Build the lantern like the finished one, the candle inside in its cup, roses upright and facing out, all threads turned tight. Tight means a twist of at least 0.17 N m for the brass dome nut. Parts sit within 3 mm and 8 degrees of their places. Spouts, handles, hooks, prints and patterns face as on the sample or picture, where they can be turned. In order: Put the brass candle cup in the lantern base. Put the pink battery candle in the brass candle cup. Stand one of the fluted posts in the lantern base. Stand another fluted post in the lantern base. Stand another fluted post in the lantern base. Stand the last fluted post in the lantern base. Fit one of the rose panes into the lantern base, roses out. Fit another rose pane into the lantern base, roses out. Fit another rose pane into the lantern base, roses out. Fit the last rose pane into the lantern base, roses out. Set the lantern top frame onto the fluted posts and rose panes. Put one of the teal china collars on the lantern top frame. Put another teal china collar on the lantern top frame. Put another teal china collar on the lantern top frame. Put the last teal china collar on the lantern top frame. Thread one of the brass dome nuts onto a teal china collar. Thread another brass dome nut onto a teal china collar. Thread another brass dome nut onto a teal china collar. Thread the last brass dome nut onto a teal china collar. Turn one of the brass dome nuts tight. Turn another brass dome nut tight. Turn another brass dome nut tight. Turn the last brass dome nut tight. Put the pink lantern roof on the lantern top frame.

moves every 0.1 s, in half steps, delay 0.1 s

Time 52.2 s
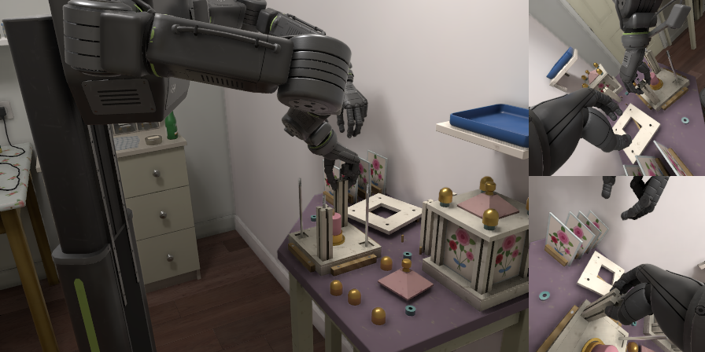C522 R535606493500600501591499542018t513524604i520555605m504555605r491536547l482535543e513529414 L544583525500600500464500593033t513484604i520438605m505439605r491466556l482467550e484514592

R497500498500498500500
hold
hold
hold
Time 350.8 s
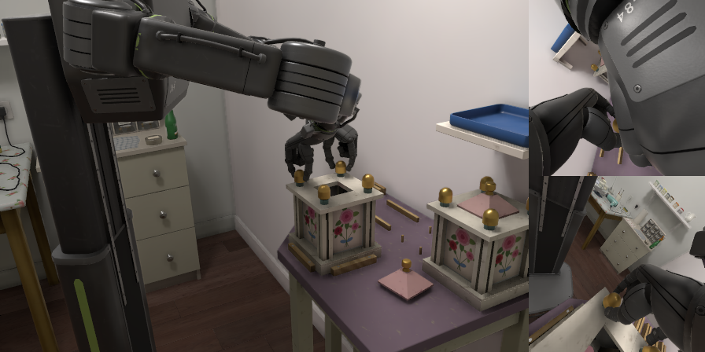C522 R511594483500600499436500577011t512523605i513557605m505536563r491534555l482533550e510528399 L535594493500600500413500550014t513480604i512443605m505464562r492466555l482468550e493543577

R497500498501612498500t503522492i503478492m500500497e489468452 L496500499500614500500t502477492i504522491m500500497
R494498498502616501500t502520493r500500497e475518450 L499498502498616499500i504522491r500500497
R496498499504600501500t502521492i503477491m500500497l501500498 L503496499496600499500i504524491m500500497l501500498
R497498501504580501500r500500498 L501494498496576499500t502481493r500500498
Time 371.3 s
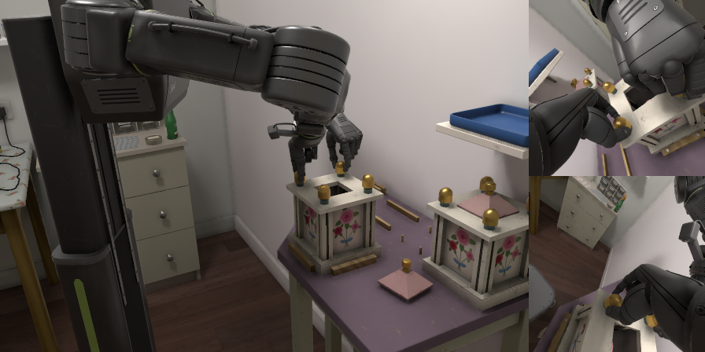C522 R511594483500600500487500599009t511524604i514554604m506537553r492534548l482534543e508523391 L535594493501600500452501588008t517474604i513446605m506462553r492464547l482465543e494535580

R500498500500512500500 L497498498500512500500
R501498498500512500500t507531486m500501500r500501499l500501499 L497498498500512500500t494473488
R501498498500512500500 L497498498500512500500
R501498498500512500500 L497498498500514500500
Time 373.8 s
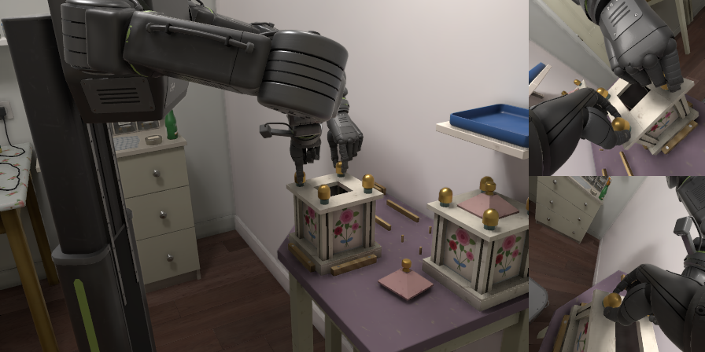C522 R511594483500600500503500600014t513521604i514558605m506538553r492535547l482535542e507524390 L535594493500600500471500596013t515478604i513442605m506462553r492464547l482465543e496533579

R497500498500460500500t500497500r500499506l500499503 Lt498504500i499497500m500500505r500502505l500501504
R498500499498436499500t500499500i499501500m500500505 Lm500500505r500501503l500501503
R498500499500416500500i500499500m500500505l501500504 Lm500500504r500500502
R497498501502404501500r500500502 Lm499501504r500499503l500500501
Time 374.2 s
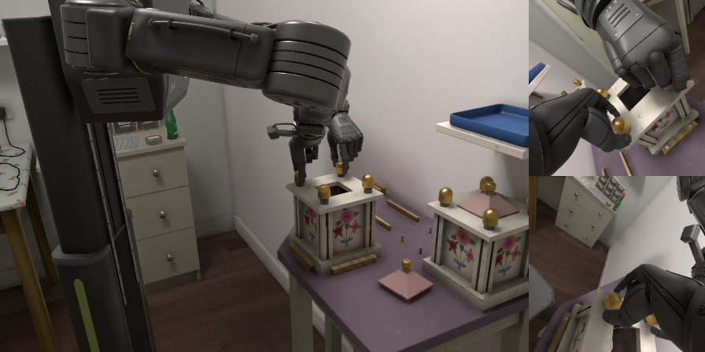C522 R511595482500600499483501599020t513517604i513562605m506537558r492534552l482534546e508522392 L535594493500600500471500596020t513483604i513438605m506463558r492466551l482467546e496533579

R494496501503408502500 Ll501500501
R494494501503436502500r500500502 Lr500500503l501500501
Rl500500501 Ll500500501
Ll500500501
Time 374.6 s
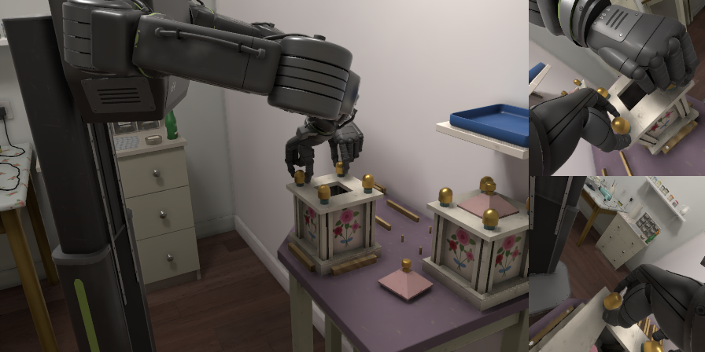C522 R511594483500600500438500579020t513517604i513561605m506537562r492534554l482533549e510527398 L535594493500600500471500596019t513483604i513438605m505464562r492465554l482467548e496533579

Ll500500501
Lr500500501l500500501
R498500499t500501500 Li500502500l500500502
Rt500507500i500494500 Lt500496500i500506500
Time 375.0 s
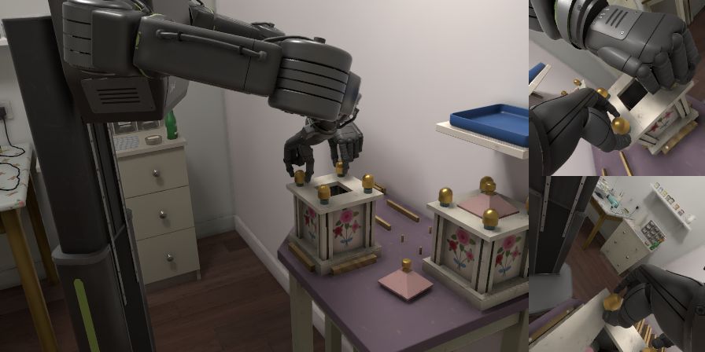C522 R511594483500600500434500575020t513517604i513561605m506537562r492534555l482533550e510528399 L535594493500600500471500596019t513483604i513438605m505464562r492466555l482467549e495533579

R500500500t500512500i500489500 L499498497
R498500499498502499500t500509500i500491500 Li500505500
R498500499t501508498i501493498l500500499 Lt500497501
R498500499500506500500t501520492i503481492m500500497r500500498l500500498 Lt500497501
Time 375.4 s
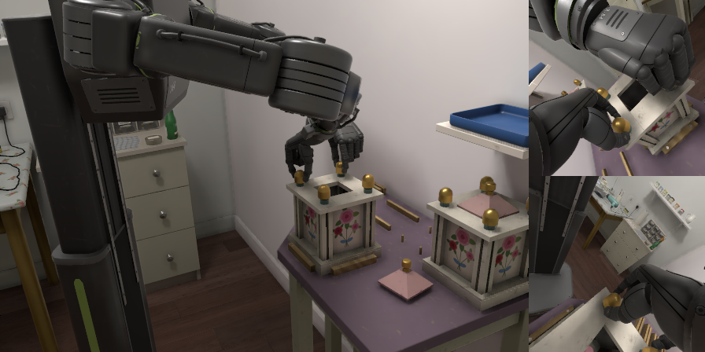C522 R511594483500600500435500576011t513523605i512556606m506537562r492534555l482533550e510528399 L535594493500600500471500596013t513479604i513443606m505464562r492466556l482467550e496533579

R498500499500512500500t503530486i505472486 L498500499500498500500t500498500i500506499
R498500499501520498500r500500497l500500498 Lt501490497i502513496m500500498r500500498l501500498
R498498499501528498500t503530486i506471486m500500497l501500498 Lt501487495i503517494m501500497
R497498498500534500500i505471486r500500498e496488481 Lt500491497i501511496r500500497
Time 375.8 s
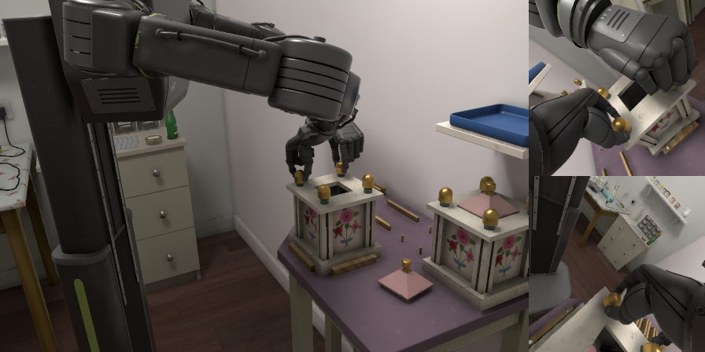C522 R512594483500600500441500581009t513525604i513555605m506537559r492534553l482533548e510527398 L535594493500600500470500595010t513477604i513445605m505464561r492466555l482467549e496533579

R497498498500538500500m500500497r500500498l500500498 Li501510497m500500497l500500498
R498498499500540500500 Lt500488497i501513496r500500498
R498498499501542498500m500500498r500500498l500500498 Lt501485496i503516495m500500497r500500498l500500498
R500498500501542498500e500474488 Lr500500498l500500498
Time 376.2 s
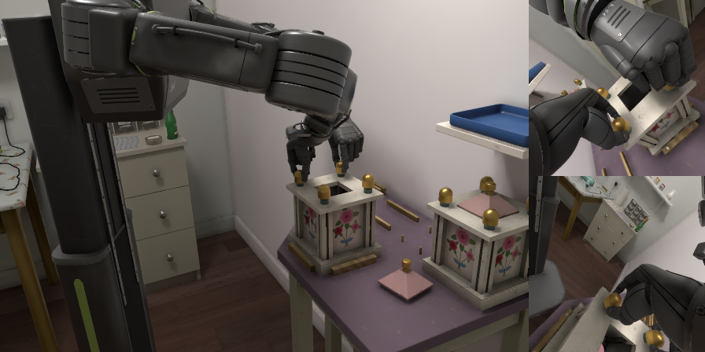C522 R511594483500600500460500591008t510525604i513555605m506537556r492534550l482533545e509525395 L535594493500600500470500595010t513477604i513446605m505464558r492466552l482467547e496534579

R500498500500542500500t508529487m500500498r500500498l500501498 Lm500500497r500500498
R500498500500542500500 Lt501487496i502515495r500500498l500499498
R498498499500542500500 Lt500489497i501514496m500500498r500500498
R498498499500542500500t511529487m500501499r499501499l500501499 Li501513496m500499498r499500498l500499498
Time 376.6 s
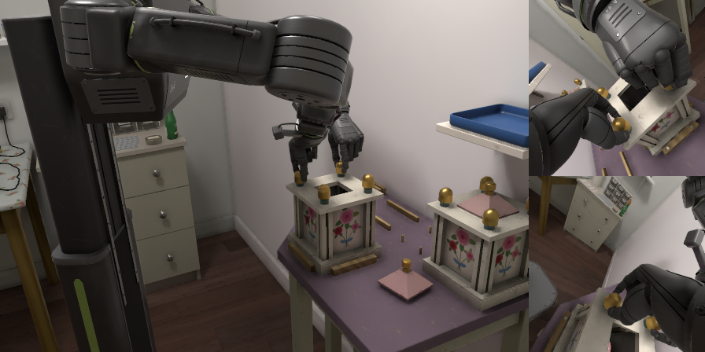C522 R511594483500600499482500598008t507526603i514554605m506537554r492534548l482534543e509521393 L535594493500600500470500595009t513477604i513446605m505464555r492466550l482466545e496534579

R498498499500544500500 Lt500490498i502512497r499499498
R501498498501538498500t513529487 Lt500492498i502511497m500499499l500499499
R499498497501528498500 Lt500493498i502510497r500499499l500499499
R501498498499520497500t514530486i504473487r500501499 Lt500494499i501509498r500499499
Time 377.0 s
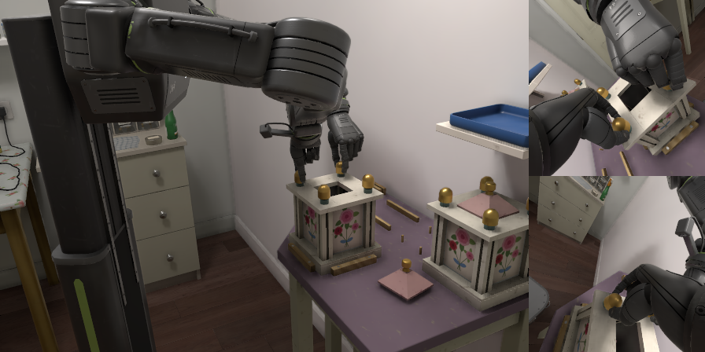C522 R511594483500600500505500600008t506526603i514554605m506538553r491534547l482535543e508521391 L535594493500600500470500595010t513477604i513445605m505463553r491465548l482465543e496534579

R499498497498516499500 Lt500495499i501508498r500499500
R499498497498516499500t515530486r500501500 Lm500500501l500500501
R499498497500516500500 Lt500495499
R499498497500516500500e497508498 Lt500496499i501507498m500500502r500500501l501501501
